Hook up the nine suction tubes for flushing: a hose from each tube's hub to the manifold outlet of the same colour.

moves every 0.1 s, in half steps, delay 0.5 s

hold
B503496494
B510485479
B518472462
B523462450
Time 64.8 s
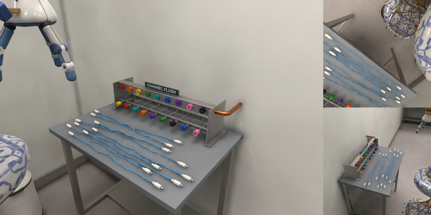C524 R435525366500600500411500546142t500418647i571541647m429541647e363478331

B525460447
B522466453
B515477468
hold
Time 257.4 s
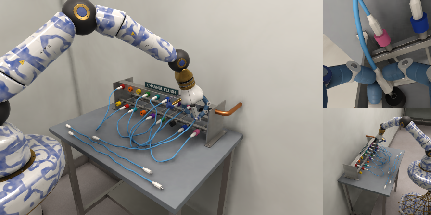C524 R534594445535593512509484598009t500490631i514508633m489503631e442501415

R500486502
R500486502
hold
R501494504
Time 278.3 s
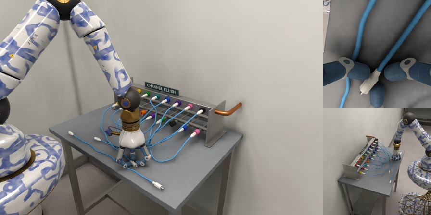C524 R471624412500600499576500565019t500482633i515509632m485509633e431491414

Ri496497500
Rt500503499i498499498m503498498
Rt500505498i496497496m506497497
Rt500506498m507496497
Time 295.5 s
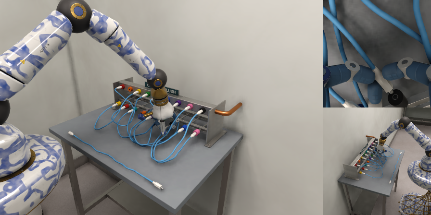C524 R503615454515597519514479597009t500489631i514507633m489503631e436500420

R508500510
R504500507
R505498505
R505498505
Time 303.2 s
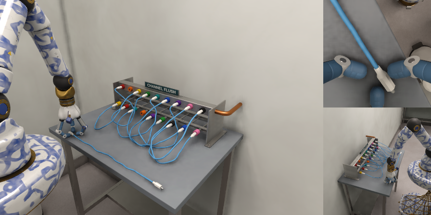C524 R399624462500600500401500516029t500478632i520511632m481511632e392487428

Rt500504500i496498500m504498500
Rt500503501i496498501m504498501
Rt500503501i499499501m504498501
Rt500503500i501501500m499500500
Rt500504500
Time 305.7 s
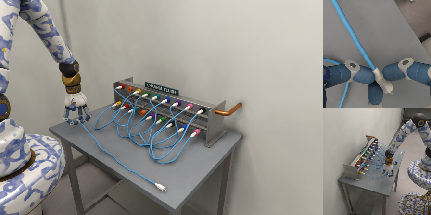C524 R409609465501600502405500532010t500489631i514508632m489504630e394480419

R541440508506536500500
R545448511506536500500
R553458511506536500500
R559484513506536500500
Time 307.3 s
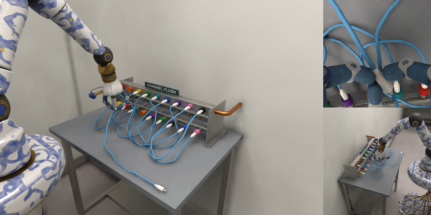C524 R449600474512598515485487598009t500490631i514508633m489504630e401482420

R537518526502506499500e516532525
R519508515e507518514
Re503506505
R502500500
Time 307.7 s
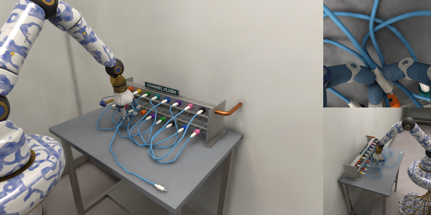C524 R461611479515597518510481598009t500490631i514508633m489504630e409491429

hold
hold
R505500503
R510500509500500502500
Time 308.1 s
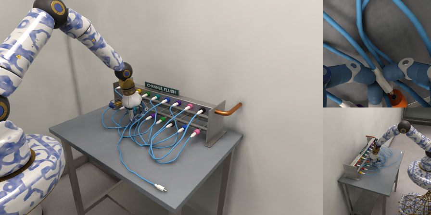C524 R468615483515597519514479597009t500490631i514508633m489504630e413498434

R510502509
R507502506
R505500505
R505500505
R503496505
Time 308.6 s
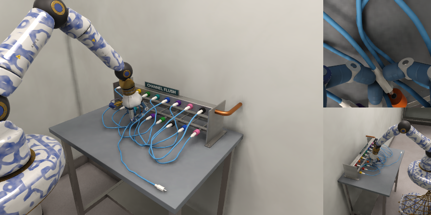C524 R468615483516597519514479597009t500490631i514508633m489504630e413498434

R501492502
R501492502
R503492503
R503492503
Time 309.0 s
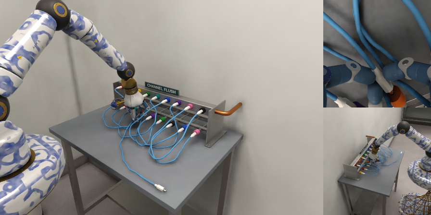C524 R470615485515597519514479597009t500490631i515507633m490503630e414499435

hold
hold
R501498504
Rt500505497i487495492m508499495
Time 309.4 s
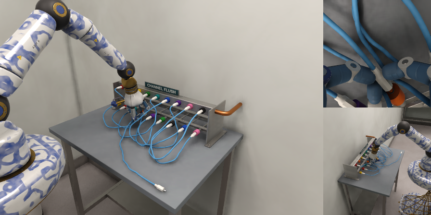C524 R470614485515597518514479597009t500490631i515507633m490502630e414499434

R502496507t500511493i480491485m515495489
R501496511t500516489i475488478m520492482
R505496514t500516488i475488478m520493482
R509496515i475487478
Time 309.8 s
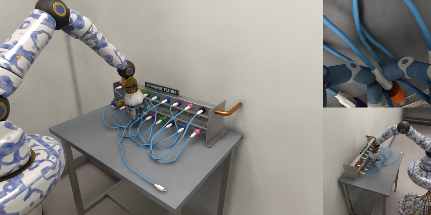C524 R470613485515597518514479597009t500490631i515507633m490502630e414499434

R512496517m520495483
R514496518t500516488
R515496520
R517496523
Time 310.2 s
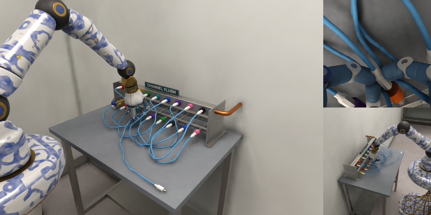C524 R470613486515597518514480597006t500490630i514507632m492499629e414499435

hold
hold
hold
R506500510t500517489i477490482m518497484
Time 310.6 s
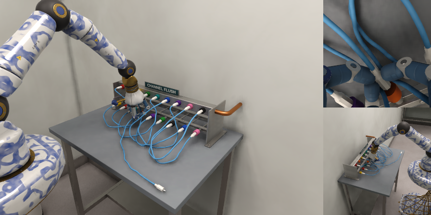C524 R470613486514597518514480597007t500489631i514505631m492497630e414500435

R501500504t500514492i480492486m514499488
R498500500t500511494i483494489m512501491
R495500497t500509495i485494491m510501493
R495500497t500508496i486494492m509501494
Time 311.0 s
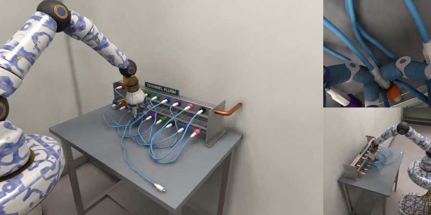C524 R471613487515597518514480597007t500489631i514504631m492497630e415501436

Rt500507497i487494493m508501495
Rt500506497
Ri488493493m508501495
Rt500505497m507499496
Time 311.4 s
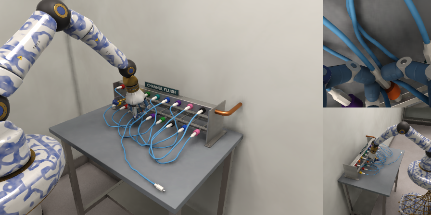C524 R471613487515597519514479597006t500490631i514506632m492498630e414500435

R498500500t500501499i492495495m503502498
R497500497t500493501i500499498m495506501
R495500497t500487501i505502499m490509501
R495498495t500487501i506502499m489509502
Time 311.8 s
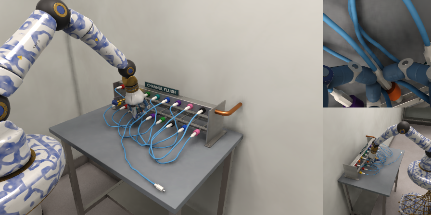C524 R470613487515597519514479597006t500491631i514508633m491500631e414499435

R495496495t500491501i506502500m491509502
R494492492t500497500i504502500m494508501
R488480483i503502500m496508501
R483466471t500501500m497506501
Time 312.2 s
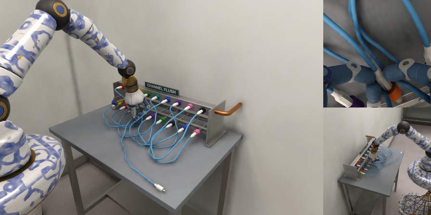C524 R470613486515597519514479597011t500488632i514509633m489502631e414499435

R480452450500504502500i500501501m501500501
R485444430499510504500i498500500m502497500
R503450414497516505500m503496500
R521464406496518507500e497468456
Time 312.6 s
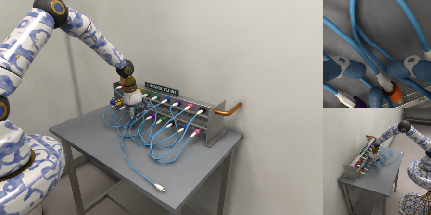C524 R468612484515597519514479597030t500477633i520511632m479511632e413497434

R533478401496520509500i499499500
R538488398496520509500
R538494398494520507500
R538498398494520507500
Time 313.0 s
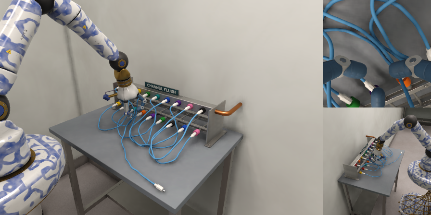C524 R465601472515597518519479596031t500478633i520512633m479513633e409487425

R537498400494520507500
R537500400494520507500
R537500400494520507500
R536504400494520507500
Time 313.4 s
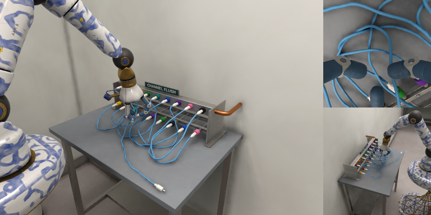C524 R472597451511598514534483592028t500478633i519511632m481511633e411481415

R537510400494518507500e535510490
R535518402494518507500e542518496
R534530405492520506500
R534540407492520506500
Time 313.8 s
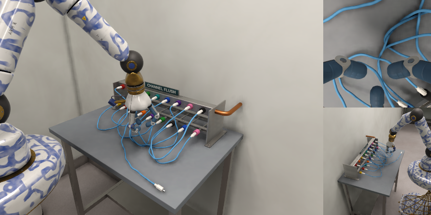C524 R479597429508599509548488587028t500478633i519511632m481511633e416479409

R535548412495516505500
R531550419495512503500
R523542434496508501500
R517532451
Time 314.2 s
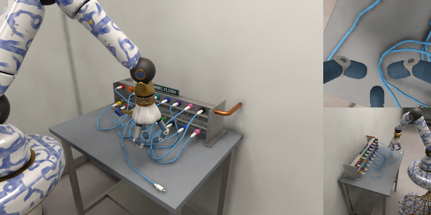C524 R487600407503600505561494579028t500478633i519511632m481511633e424481405

R509518471
R504506491500500500500
hold
R500498502
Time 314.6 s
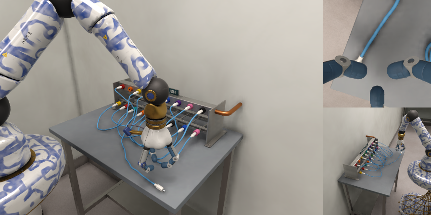C524 R494610388500600501569500572028t500478633i519511632m481511633e437489403

hold
hold
R498514500500498500500
R496528499
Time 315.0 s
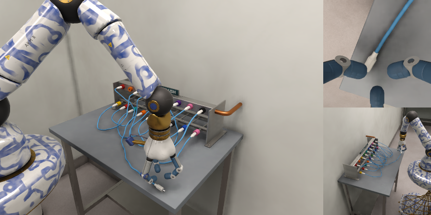C524 R495614383500600500570500571028t500478633i519511632m481511633e442492400

R499536498500496500500
R498538500500496500500
R498532500
R500522500
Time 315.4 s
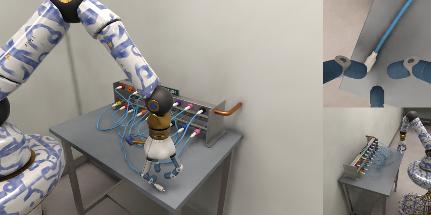C524 R495614384500600500570500572028t500478633i519511632m481511633e442492401

R500512500
hold
hold
Rt500502500i498499500m502499500
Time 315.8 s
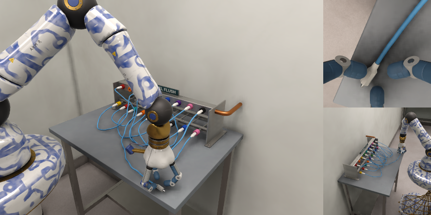C524 R495622383500600500568500573028t500478633i519511632m481511633e446495400

Rt500504500i496498500m504498500
Rt500504500
Rt500504500i496498500m504498500
Rt500504500i496498500m504497500
Rt500501500i496498500m504497500
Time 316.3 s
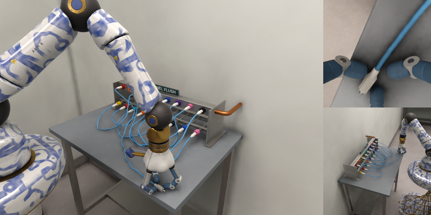C524 R495624383500600500568500573028t500478633i519511632m481511633e448497400

Rt500498500i496497500m499500500
Ri498499500
Rt500503498i498499498m503498498
Rt500506497i496498496m507496496
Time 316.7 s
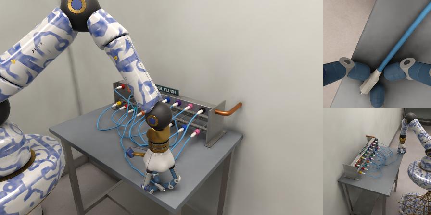C524 R495624383500600500568500573018t500483633i515509633m485509633e448497400

Rt500506497i495497496m508495496
Rm506496496
Rt500505498
Rm504496497
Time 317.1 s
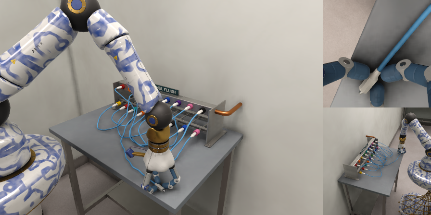C524 R495624383500600500568500573016t500481633i511507633m485508633e448497400

hold
R500496500t500506497i497497498m505495497
R499480504
R496458509500498500500i497496497m505495496
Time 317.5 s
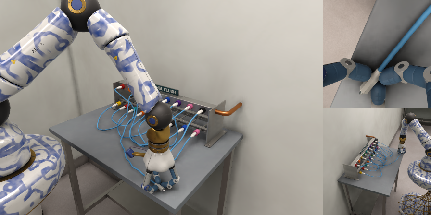C524 R495624383500600500568500573010t500484632i508506630m490507631e448497400

R490438524500494500500t500507496m505495496e455464514
R483426543502488499500e442456516
R477422558504478499500
R471426567506470500500
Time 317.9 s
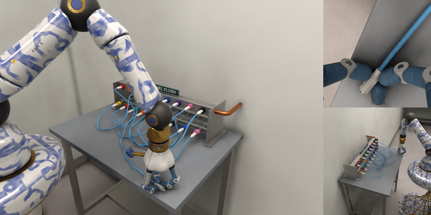C524 R495623383500600500568500573009t500484632i508506630m490507631e448497400

R461440575509466498500
R449454578509464498500
R437470579509464498500
R431484578509464496500
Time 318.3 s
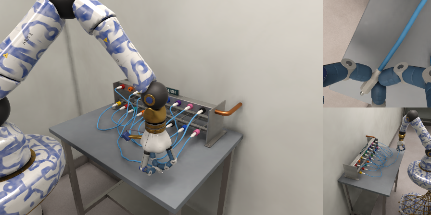C524 R492609390501600502563498578009t500484632i507506630m491508631e439489402

R427494577509464496500
R425500576509464496500
R423502576507464496500
R423500576508464494500
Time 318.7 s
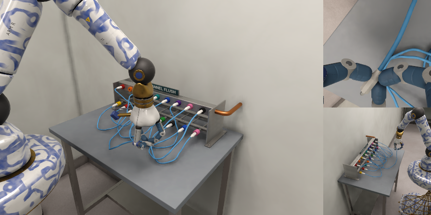C524 R483597407502600508541492591009t500484632i507506630m491508631e425479400

R429498579510464494500
R436496583510466494500
R448492590508466492500
R459488597508464492500e482504522
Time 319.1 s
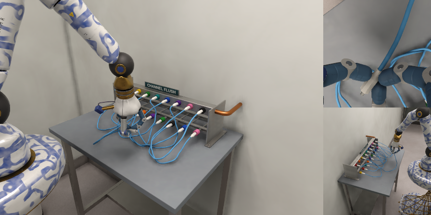C524 R467596424502599514514486598009t500484632i507506630m491508631e414474398

R471484600508464492500
R482482603509464490500
R489480602509466490500
R493478603509466490500
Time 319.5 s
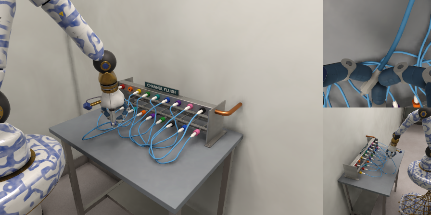C524 R452596442503598520487480597009t500484632i507506630m491508631e408472398

R494478606509466488500
R495482604509466488500
R496490604509466488500
R498500605509470488500
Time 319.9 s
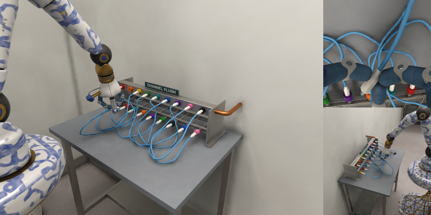C524 R446592464504596526460477589009t500484632i507506630m491508631e405474404

R504516598507476489500
R509530587506484493500
R516528566e512544550
R520518544
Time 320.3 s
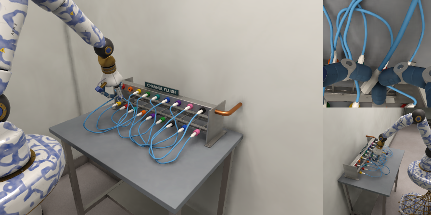C524 R445588487504594533436478574009t500484632i507506630m491508631e406478412

R513508524502500499500
hold
hold
hold
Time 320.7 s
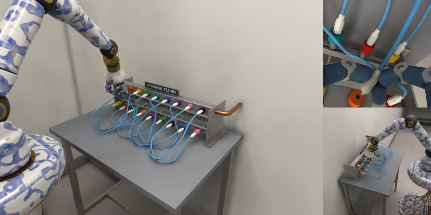C524 R446592508504593537424479562009t500484632i507506630m491508631e410487424

hold
R505500503
R510500509
R510500509
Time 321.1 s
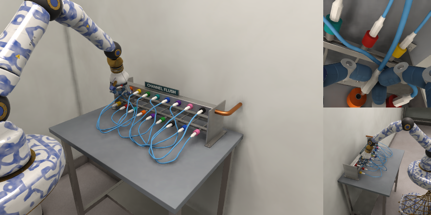C524 R448594512505593537424479562009t500484632i507506630m491508631e411492429

R507500506t500506497i497497498m504493497
R505500505
R503498503
R504494501
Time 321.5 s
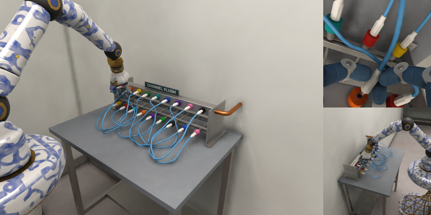C524 R449594513505593538424479562009t500484632i507506630m491508631e411492429

R504490499
R504488499
R504488499
hold
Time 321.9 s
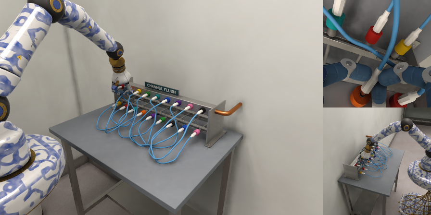C524 R450594514505593537424479562008t500484633i507506630m492508631e412494430

hold
hold
R503496503
R506494508t500511493i491494492m508489490
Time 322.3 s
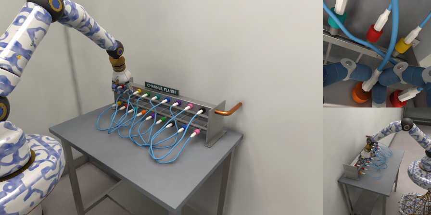C524 R450592514505593537424479562008t500484633i507506630m492508632e412493430

R510494511t500517488i484489485m515485482
R513496516502500499500t500519486i482488481m517484479
R516496518t500519487i481487481
R516496518m515484481
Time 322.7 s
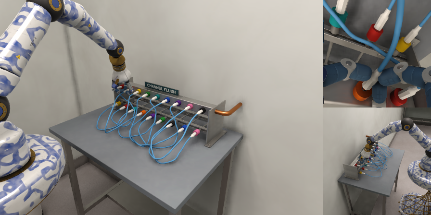C524 R450592514505593537424479562008t500484633i507506630m492508632e412493429

R513498516m517486481
hold
hold
R506496508
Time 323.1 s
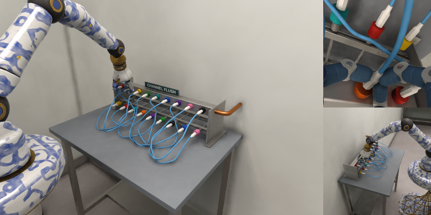C524 R451592515505593537424479562006t500485631i508506630m495507630e413494430

R501496502t500516490i484490485m512488485
R499496498t500513493i487491489m509490489
R496496493t500511494i489492492m507491491
R495496495t500510495i492493493m506491492
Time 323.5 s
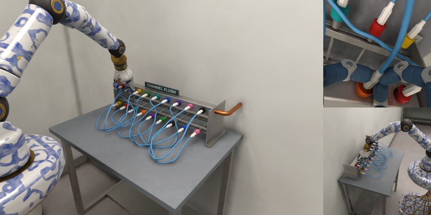C524 R452592516505593538424479562006t500485631i508506630m496507631e413495431

Rt500510495i492493494m506491493
Ri493494494m506492493
Rt500509495i494494495m505492494
Rt500509495m505494494
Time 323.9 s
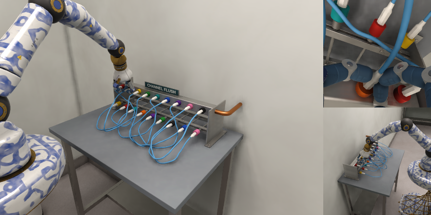C524 R452592515506592538424479562006t500485632i507506630m495508631e413494430

R497498495t500504497i500498497m500497496
R495498495t500494500i510503500m490502499
R494498492t500488501i517507502m484506501
R494498492t500487501i518508503m483506502
R494498492t500492500i511506502m488504502
R492494490m495501500
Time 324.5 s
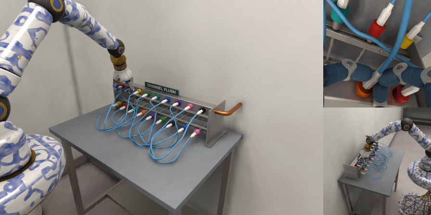C524 R452591515506592538424479561007t500485633i506506631m494508632e413493430

R486480482t500500499m499500500
R477468469
R466456454498500500500
R459448442496500501500
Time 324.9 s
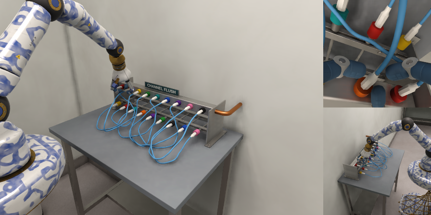C524 R451591514506592538424479561032t500475634i520512632m481513632e412492429

R459444432491500502500
R460444428487502503500
R461446424483502504500
R462448422481502503500
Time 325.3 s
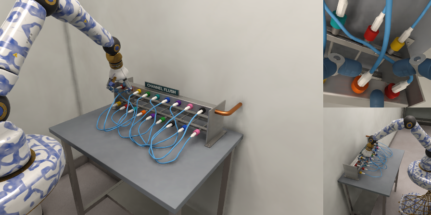C524 R447587510506592538424479561040t500472633i525514633m476514633e410488425

R462450420481502503500
R463452418481502503500
R463452418481500503500
R463454418479500503500
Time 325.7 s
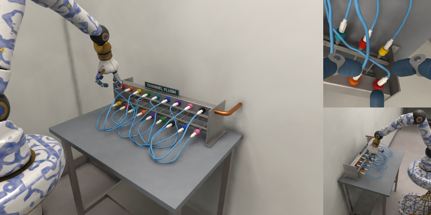C524 R439576496505594534425481563040t500472632i525514633m476514633e402477412

R460456420479502503500
R460458420481502503500
R458460419483502504500
R459464424483502502500
